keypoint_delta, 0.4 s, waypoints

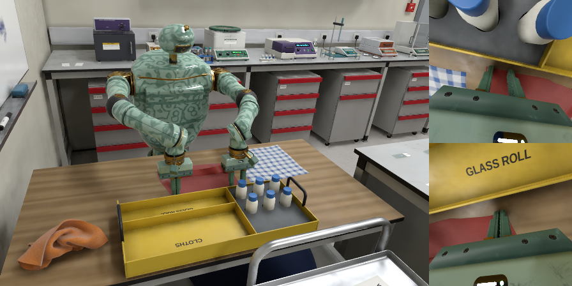R -103 648 905, 3 100 -8, -95 1 -31, 2. L 112 648 969, 3 100 -8, -94 0 -33, 30. Base. Camera 1462, 2 44 90, 100 -5 0

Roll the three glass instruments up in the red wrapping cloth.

R500504499504500501495500499 L497505498511500504490500497
